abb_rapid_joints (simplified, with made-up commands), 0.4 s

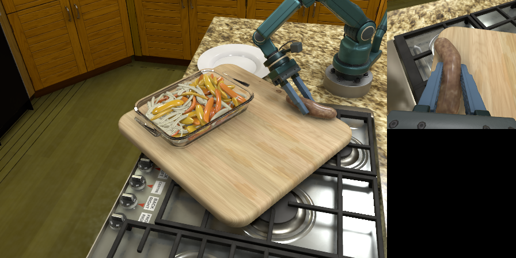R joints -61 42 87 48 80 46, -3 286 81, -78 11 -62, 13 99 1, 29. Camera -355 1139 770, 52 -56 -65, -76 -65 -5
MoveAbsJ [-60.7,42.0,87.5,48.0,80.1,46.4], v10, fine, tool0;
g_MoveTo 28.8;

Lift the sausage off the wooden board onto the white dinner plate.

MoveAbsJ [-58.1,37.9,86.8,48.2,84.4,48.8], v60, fine, tool0;
g_MoveTo 25.8;
